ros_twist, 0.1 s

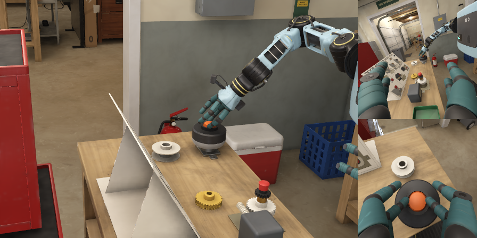R 466 -370 116, 61 -19 -77, -29 -96 0, 60, tips 19 -39 132, 19 37 131, -19 25 130, -19 -25 130. L 348 306 318, 20 -98 -7, -95 -17 -27, 112, tips 19 66 131, 19 -66 131, -19 -66 131, -19 66 131. Base. Camera 876 970 718, -21 -89 -40, -98 21 5

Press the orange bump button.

right_twist: {linear: {x: -0.005, y: 0.003, z: 0.001}, angular: {x: 0.00, y: 0.00, z: 0.00}}
right_gripper: {position: 0.086}
right_thumb: {thumb_x: 0.000, thumb_y: 0.000, thumb_z: 0.000}
right_index: {index_x: 0.000, index_y: 0.000, index_z: 0.000}
right_middle: {middle_x: 0.000, middle_y: 0.051, middle_z: 0.005}
right_ring: {ring_x: 0.000, ring_y: -0.052, ring_z: 0.004}
left_twist: {linear: {x: -0.003, y: 0.003, z: 0.000}, angular: {x: 0.00, y: 0.00, z: 0.00}}
left_gripper: {position: 0.112}
left_thumb: {thumb_x: 0.000, thumb_y: 0.000, thumb_z: 0.000}
left_index: {index_x: 0.000, index_y: 0.000, index_z: 0.000}
left_middle: {middle_x: 0.000, middle_y: 0.000, middle_z: 0.000}
left_ring: {ring_x: 0.000, ring_y: 0.000, ring_z: 0.000}
cmd_vel: {linear: {x: 0.000, y: 0.000}, angular: {z: 0.00}}
